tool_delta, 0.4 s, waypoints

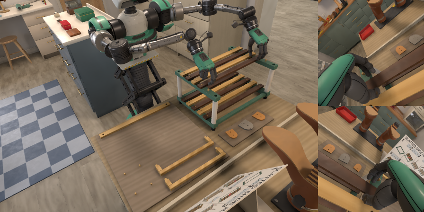R 168 591 861, 1 100 0, 53 0 -85, 35, tips 14 22 125, 23 72 125, 6 72 125, -10 42 57, -22 42 52. L 450 590 1040, 0 100 1, -54 -1 84, 35, tips 15 -22 124, 24 -72 125, 7 -72 125, -10 -42 57, -22 -40 53. Base. Camera 839, -7 65 76, 99 11 0

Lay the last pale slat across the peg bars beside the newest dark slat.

R461482474500500500501t501500500i500501500m500501500r500498507l500499505 L551522475500500500502t500501500i500499500m500499500r500503508l501502507 B500500500
